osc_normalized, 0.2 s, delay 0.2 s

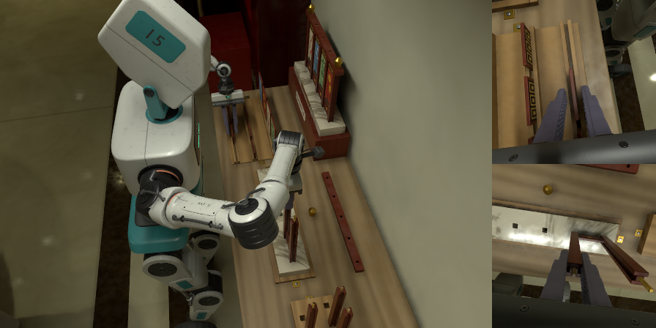R 393 -141 1004, 0 1 -100, 6 -100 -1, 20. L 241 388 806, 3 -44 -90, -100 -6 0, 25. Base. Camera 261 -856 2029, 1 65 -76, 99 -9 -6

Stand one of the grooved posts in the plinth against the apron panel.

[-0.001, 0.000, -0.006, 0.000, 0.000, 0.000, 0.38, 0.000, 0.000, 0.000, 0.000, 0.000, 0.000, 1.00, 0.000, 0.000, 0.000]
